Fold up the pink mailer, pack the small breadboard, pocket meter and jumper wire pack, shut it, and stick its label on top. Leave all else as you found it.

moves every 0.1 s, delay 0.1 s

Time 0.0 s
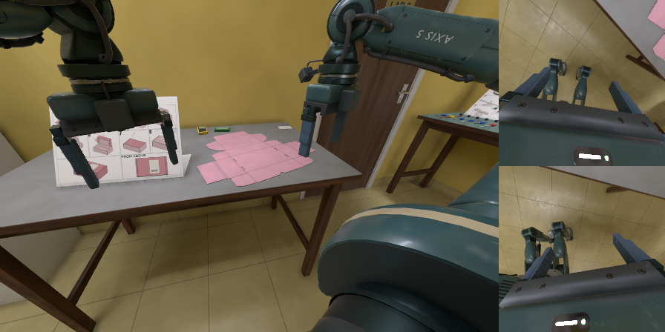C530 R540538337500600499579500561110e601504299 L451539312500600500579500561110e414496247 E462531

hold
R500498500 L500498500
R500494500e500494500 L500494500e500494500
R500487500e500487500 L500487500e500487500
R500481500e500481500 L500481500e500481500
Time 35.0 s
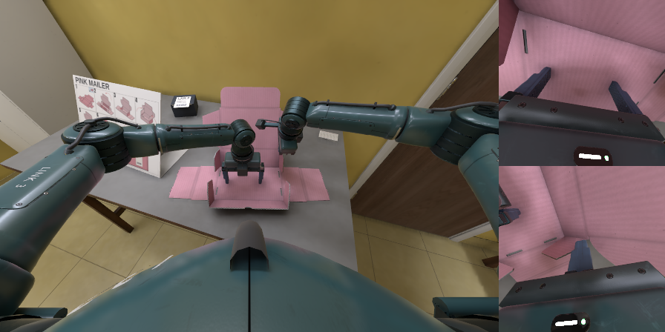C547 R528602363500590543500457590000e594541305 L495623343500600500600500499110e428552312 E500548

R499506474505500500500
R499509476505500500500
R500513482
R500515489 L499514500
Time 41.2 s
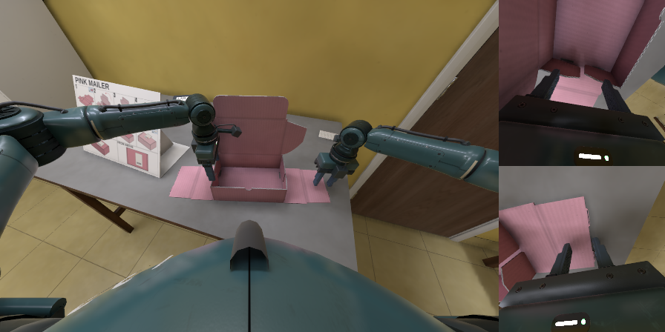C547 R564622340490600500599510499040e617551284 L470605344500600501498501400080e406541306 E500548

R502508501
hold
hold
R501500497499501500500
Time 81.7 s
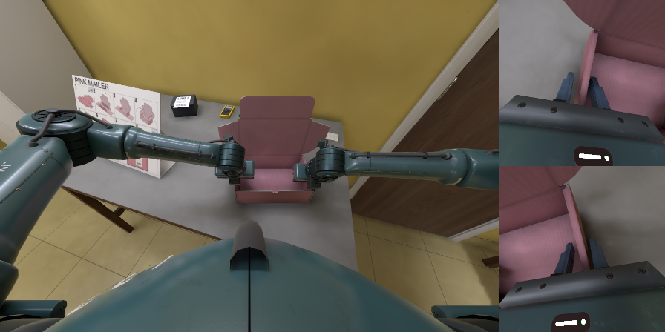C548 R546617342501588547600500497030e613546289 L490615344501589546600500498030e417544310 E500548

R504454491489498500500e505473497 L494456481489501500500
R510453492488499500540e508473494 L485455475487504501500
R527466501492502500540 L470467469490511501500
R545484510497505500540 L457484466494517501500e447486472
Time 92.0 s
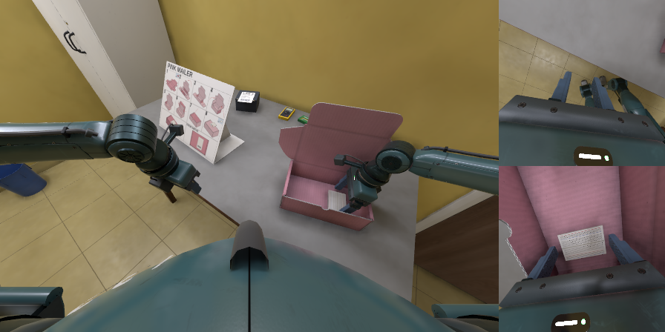C548 R571615322480598506532500595096e629541263 L459594317511597524591500459039e381533284 E500548

R503450499500500500490
R514457490
R527470480
R537485471
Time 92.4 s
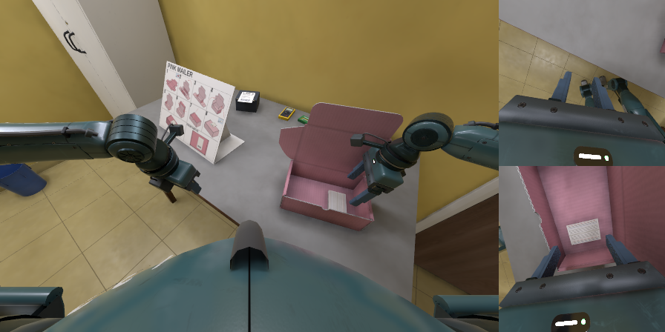C548 R577597318480598507532500595086e632537254 L459594317511597524591500459039e381533284 E500548

R543495468
R546500469500502500500
R548502472501506500500e499502447
R551503482502512501500e497504454 Le500502501
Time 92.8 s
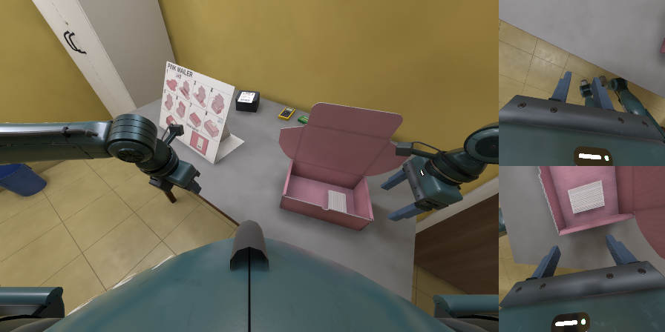C548 R595596305480598508535499594086e634537231 L459594317511596524591500459039e381533284 E500548

R553504492503519501500e495504464
R554505506504526501500e496502477
R554507514505532501500
R554507522507535501500
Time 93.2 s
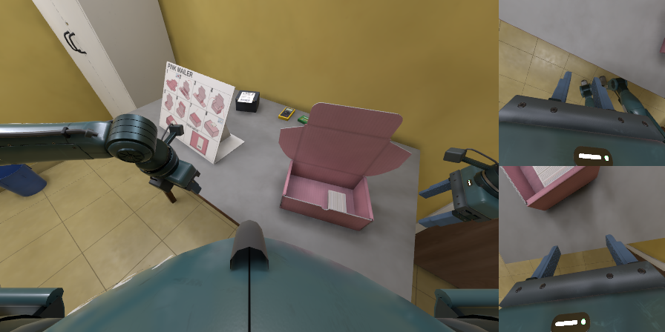C548 R618598306483596521565495576086e632538220 L459594317511596524591500459039e381533284 E500548

R553508524507537501500
R553507525507537501500
R553506526507538501500
R553507525507538500500
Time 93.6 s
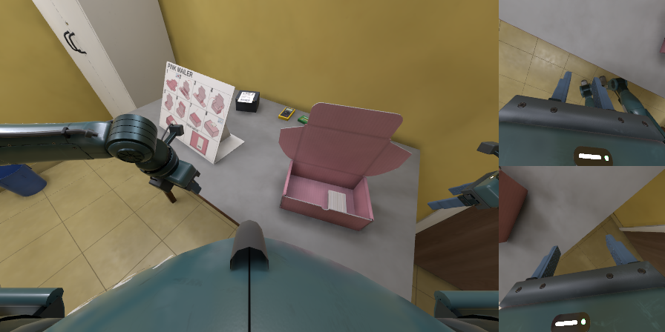C548 R640601316496593536595493531086e633538223 L459594317511596524591500459039e381533284 E500548

R553507525507538500500
R554507525507537501500
R554507525507537501500
R553507524507537501500
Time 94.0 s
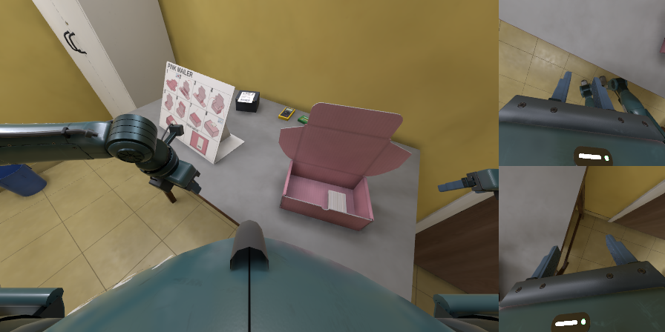C548 R663604326515590541597494478086e634537233 L459594317511596524591500459039e381533284 E500548

R550506522507536501500
R543505519506531500500
R532504515504523500500
R517502509503513500500
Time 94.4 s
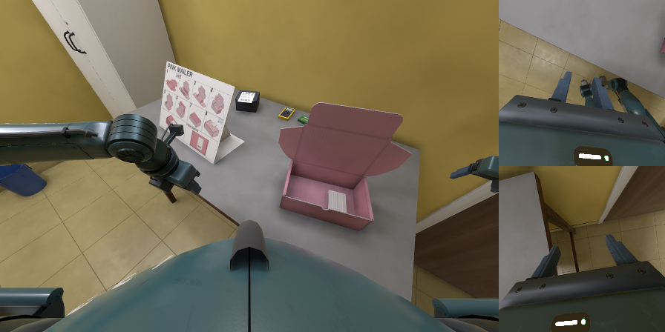C548 R681606333531587538579499438086e634538246 L459594317511596524591500459039e381533284 E500548

R506501504
hold
hold
hold
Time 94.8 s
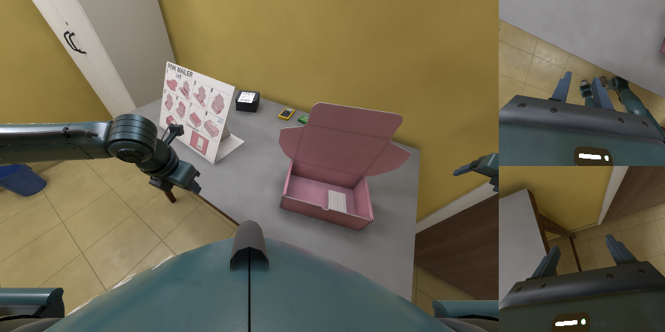C548 R683606334532587538576500435086e633539248 L459594317511596524591500459039e381533284 E500548

hold
hold
B496498504
B490494510
B482488518
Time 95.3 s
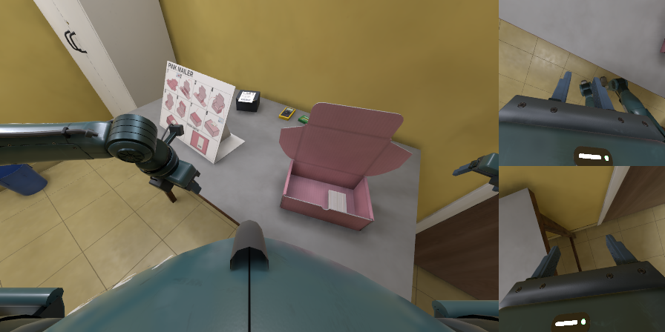C548 R683606334532587538576500435086e634539247 L459594317511597524591500459039e381533284 E500548

B474483525
B467479533
B461475540
B455471545
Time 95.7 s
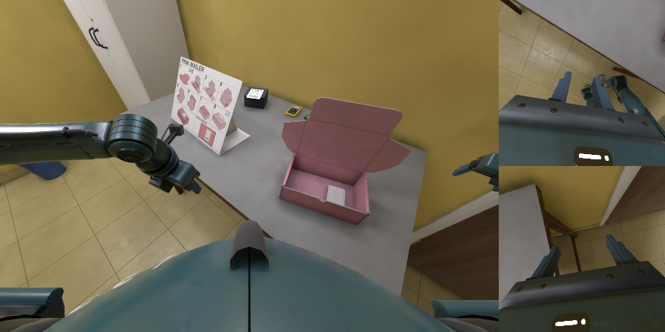C548 R683606334532587538576500435086e634539248 L459594317511597524591500459039e381533284 E500548

B450468550
B447465554
B444462558
B441460560
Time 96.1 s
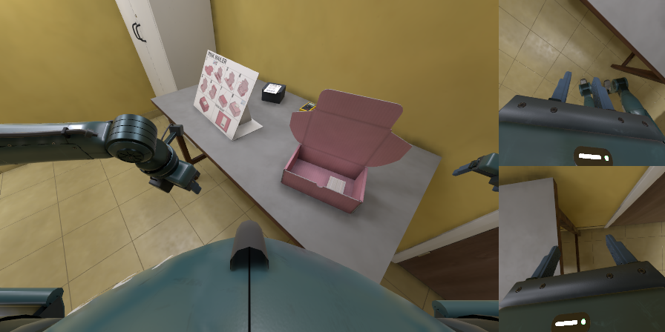C548 R683606334532587538576500435086e634539248 L459594317511596524591500459039e381533284 E500548

B440459562
B439459562
B440459562
B441460561
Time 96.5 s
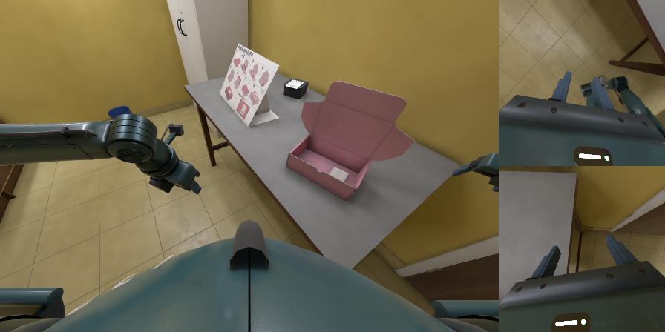C548 R683606334532587538576500435086e633539248 L459594317511596524591500459039e381533284 E500548

B444461559
B446464555
B450467550
B455471545
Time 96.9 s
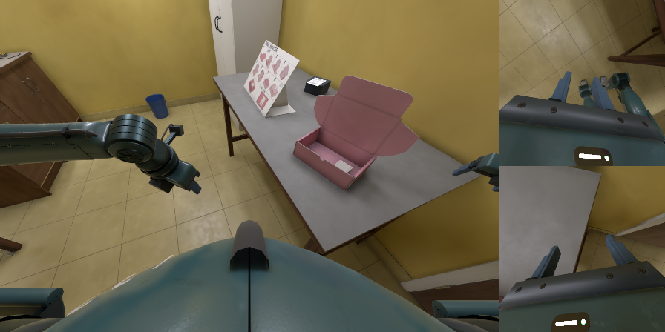C547 R683606334532587538576500435086e633539248 L459594317511596524591500459039e381534284 E500548

B461475540
B468479534
B474483526
B481488519
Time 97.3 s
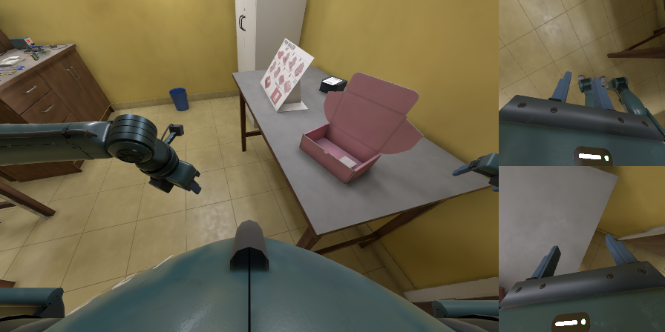C547 R683606334532587538576500435086e633539248 L459594317511596524591500459039e381534284 E500548

B488493511
hold
B500498502
B500496504
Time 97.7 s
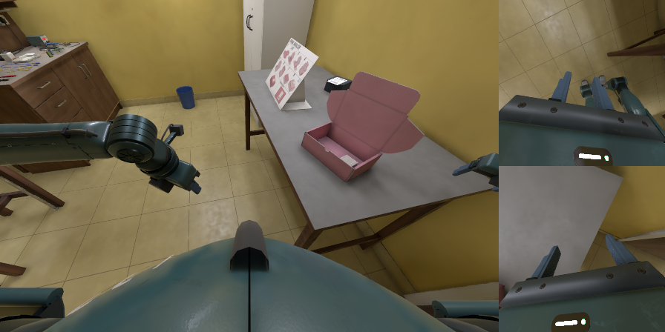C548 R683606334532586538576500435086e634539248 L459594317511596524591500459039e381534284 E500548

B499493507
B498489509
B497486511
B497483514
